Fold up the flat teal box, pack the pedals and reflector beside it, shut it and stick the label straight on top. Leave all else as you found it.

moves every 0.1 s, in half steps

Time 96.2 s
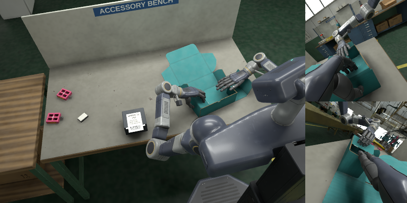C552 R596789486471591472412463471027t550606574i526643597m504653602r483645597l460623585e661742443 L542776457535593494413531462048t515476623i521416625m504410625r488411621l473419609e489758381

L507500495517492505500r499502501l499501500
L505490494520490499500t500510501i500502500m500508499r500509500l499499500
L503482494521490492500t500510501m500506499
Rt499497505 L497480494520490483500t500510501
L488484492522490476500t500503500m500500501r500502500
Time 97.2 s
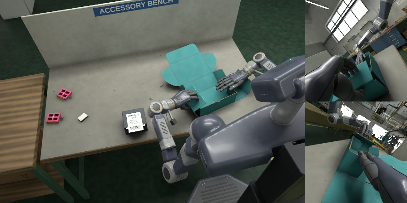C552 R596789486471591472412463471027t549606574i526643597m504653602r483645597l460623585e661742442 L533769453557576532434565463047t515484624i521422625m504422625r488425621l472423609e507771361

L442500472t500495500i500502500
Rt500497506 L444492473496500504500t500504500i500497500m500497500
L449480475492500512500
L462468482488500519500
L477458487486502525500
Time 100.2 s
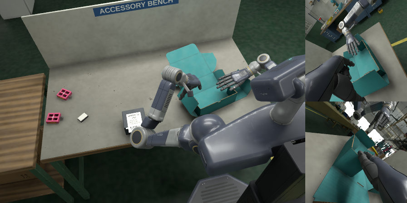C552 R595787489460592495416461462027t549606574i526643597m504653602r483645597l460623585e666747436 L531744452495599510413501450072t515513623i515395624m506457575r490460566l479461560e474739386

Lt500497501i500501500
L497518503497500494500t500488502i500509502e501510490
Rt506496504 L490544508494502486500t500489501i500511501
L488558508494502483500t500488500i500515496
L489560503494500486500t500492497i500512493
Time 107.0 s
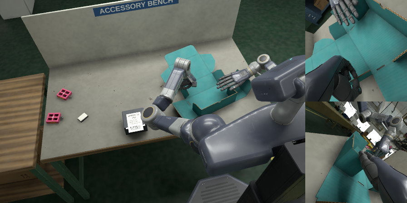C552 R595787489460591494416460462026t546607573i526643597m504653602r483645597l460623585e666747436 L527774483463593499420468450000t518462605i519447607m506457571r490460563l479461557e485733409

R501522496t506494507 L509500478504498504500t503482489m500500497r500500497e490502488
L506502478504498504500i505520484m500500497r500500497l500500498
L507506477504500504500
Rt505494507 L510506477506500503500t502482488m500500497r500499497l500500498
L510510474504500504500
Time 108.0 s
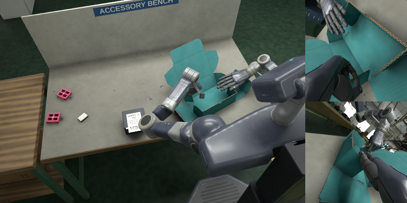C552 R595787489459591494416460462026t546607574i526643597m504653602r483645597l460623585e666747437 L533775473459591508422469446000t520462605i519447607m507456563r490458557l478460552e482738401

Rt505494507 Lm500499500r500499499
hold
Rt506493507 L494514497
L494514495
L492516488
L493520480496498502500
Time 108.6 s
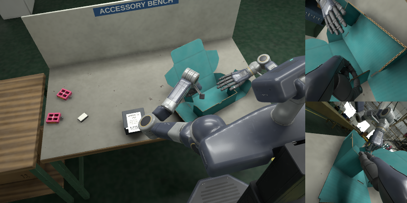C552 R595787489459591494416460462027t546606574i526643597m504653602r483645597l460623585e666747437 L532776472459591508422470446000t520462605i519447607m507455563r490458556l478459551e482738401

Rt507494507 L496522478497496503500
Rt506494507 L497522476497496503500
L499524477499496501500
L502526480500494503500
L502526480499494504500
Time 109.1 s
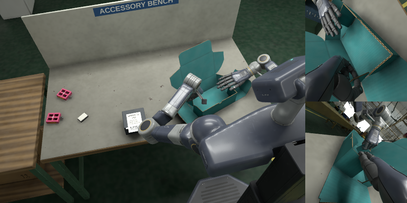C552 R595787489459591494416460462027t546606574i526643597m504653602r483645597l460623585e666747437 L534778466458590509424470443000t521463605i519448606m507455563r490458556l478459551e481742397

L502526480499494504500e498508490
L502526483500496503500t498480487i504518487r500499500
L501524487502498504500
R501520496t506494506 L497518500500502503500
R501518496506500500500 L492512515499506501500
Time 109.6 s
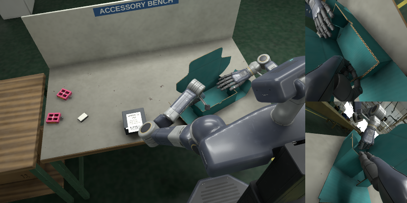C552 R595787489459591494416460462027t546606574i526643597m504653602r483645597l460623585e666747437 L536782463456589510425470441000t520463606i520448605m507455563r490457556l478459551e481744395

R501516496e507504493 L487510523499508501500i503517490
R501516496504502498500t506495505 L487510523499508501500
R504516496504504498500t507495505 L491508522499508501500
R504516496504504498500t505497504 L492506520499508501500
R504516496504506498500t505496504 L494506522500508500500
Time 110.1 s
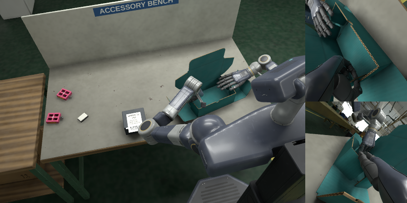C552 R595787489458591494416459464028t547605575i526643597m504653602r483645597l460623585e667747436 L534783468457589513421469447000t519463606i520448605m507455563r490457556l478459551e481742397

R504518496504506498500t503497504 L495506523500510500500
R504516496506506497500t503497503 L494506522499510501500t500479485
R504516496506506497500 L495506523499510501500
L497506524499508501500
R504516496504504498500t505497503 L495506523499508501500
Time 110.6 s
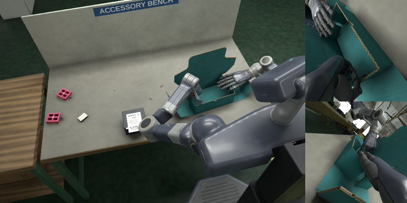C552 R596787489458591497414459469027t547606575i526643597m504653602r483645597l460623585e669749433 L533783475458589518416470455000t518463607i520448606m507455563r490457556l478459551e482740399

R504516496504506498500 L497506521500510503500
R503516494504506498500 L498506520500510503500
R501516496 L498506514
hold
hold
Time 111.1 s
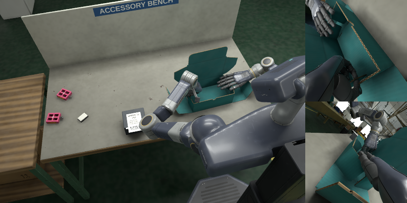C552 R596787489458591498413459472027t548606574i526643597m504653602r483645597l460623585e670750431 L533783479459589521414470459000t518463607i520448606m507455563r490457556l478459551e483739401

Rt505496504
R500514494506500497500 L497504503
R495512493505502494500 Lt501479484i503516490
R494512492504502496500 L497504503
R495512490t506496503 L497502503
R495514490503500506500
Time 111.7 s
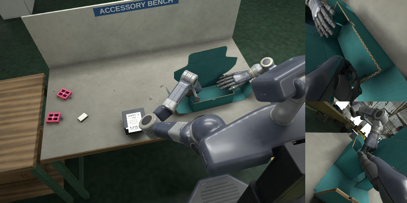C552 R595787488459591499412460474027t547606575i526643597m504653602r483645597l460623585e670750430 L533783479459589521414470459000t518463606i520448606m507455563r490457556l478459551e483739402

R494514492501498511500t507496503
R492514490499498513500
R494516492499498513500
R494516492498498511500
R495516490499498510500 Lt501478483i503516491
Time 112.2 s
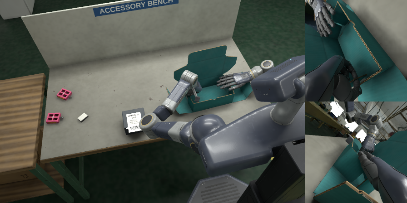C552 R593787488449586496417449475027t547606575i526643597m504653602r483645597l460623585e667753430 L533782479459589521414470459000t518463606i520448606m507455563r490457556l478459551e483739402

R497516489497498506500
R497520486493498502500t505497502
R495524485489498501500t504498501
R495526485486500501500
R495528485484500499500t502499501e494502503
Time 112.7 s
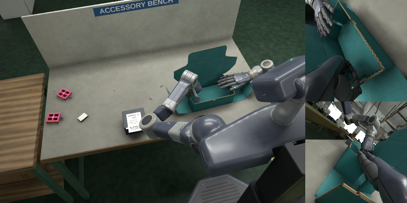C552 R594787487449585489418448478029t551604575i526643597m504653602r483645597l460623585e666752431 L533782479459589521414470459000t518463607i519448606m507455563r490457556l478459551e483739402

R494528483483500501500t501500500
R492530482483500504500
R492530482482500505500t499500500
R492530482
hold
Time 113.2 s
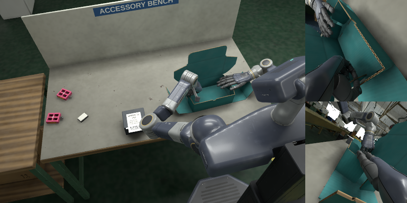C552 R595788486453587482415451483029t552604575i526643597m504653602r483645597l460623585e667750433 L533782479459589521414470459000t518463607i519448606m507455563r490457556l478459551e483739402

hold
hold
R491528483490498505500t501500500
R494526483491498498500t501500500 Lt502478482i503516492
R497524486491498495500t500500501
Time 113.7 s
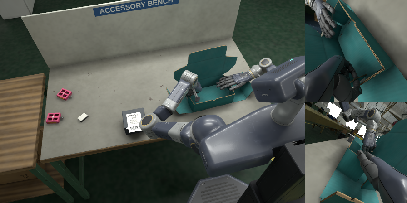C552 R595789485458589480412455483027t552606573i526643597m504653602r483645597l460623585e667749433 L533782479459589521414470459000t518463607i519448606m507455563r490457556l478459551e483739402

R501520487493498493500t499500501
R504518490495498490500 L496504502499500501500
R507516493497498489500t501498503l500499502
R507516493498498490500
Rl500497504 L496504502
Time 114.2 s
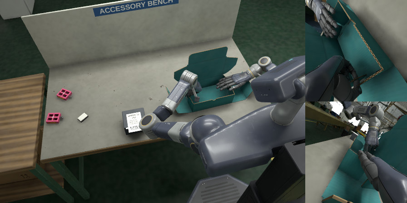C552 R596789485465591479410461482027t550606573i526643597m504653602r483645597l460626582e668748434 L533783479459589521414470460000t518463607i519448607m507455563r490457556l478459551e483739402

R502520491496500496500t501497503
R501520493t501497503l500496504
Rt501497504l499497503
Rl499497503 Lt501478480
Rt502498504
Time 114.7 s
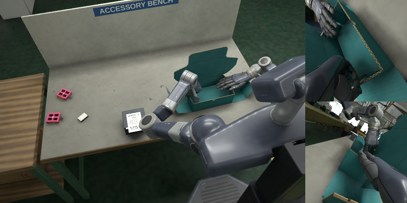C552 R596789484464591478410460483027t549606573i526643597m504653602r483645597l461623585e668748434 L533783479459589521414470460000t518463607i519448607m507455563r490457556l478459551e483739402

hold
Rt501498504
R501518493497500494500l499497503
R502518491t502497503 L497500500t501482486i502512494
R502518491495500493500 L497498500t500493496i501504498
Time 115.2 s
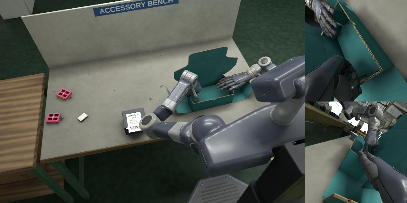C552 R597789484464591478410460483027t548606574i526643597m504653602r483645597l460622586e668748434 L533782479459589521414470460000t518463607i520448607m507455563r490457556l478459551e483739402

Rt503497503l499499502 L497494500t500501500i500499500
R502520491497500494500 L497492500t500502500i500498500
Rt501498503 L497490500t500503499i499497500
L497490500t500504499i499496500
Rt501499502l499497503 L499492499t500510500i498487500m500501505r500502503l500500503
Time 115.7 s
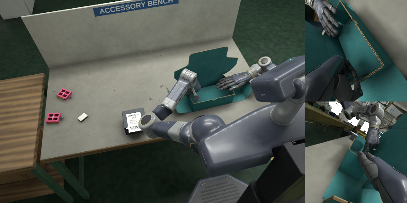C552 R596788484464591478410460484028t549605575i526643597m504653602r483645597l460624584e668748434 L532780479459589521414469460003t518468606i519444607m507455563r490457556l478459551e482738402

Lt499510501i498486501m500501506r500501503l500501503
Rl499497503 Lt499507501m500500506r500502506l501502506
Rl499497503 Lt499502500m500500506l500501504
Rt502498502 Li500498500m500501505l500500503
Rl499497503 L501494499r500500502l500500502e497490503
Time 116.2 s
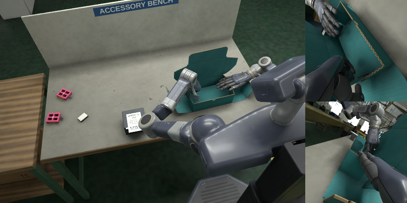C552 R597788484464591478410460484027t549606574i526643597m504653602r483645597l460622585e668748434 L532780479459589520414469460017t517476607i517431607m507456573r490459563l478460557e482738402

Rt503497503l499497503 L497464494m500500502r500500502e490478505
Rl500497504 L490434491500500497500t499504500i499496500r500500502l501500502e483472504
L481434485500502492500t499505500i499495500r500500502
Rt502498503 L472450483498504485500l501500501
R501520493l499498503 L461472481493504475500
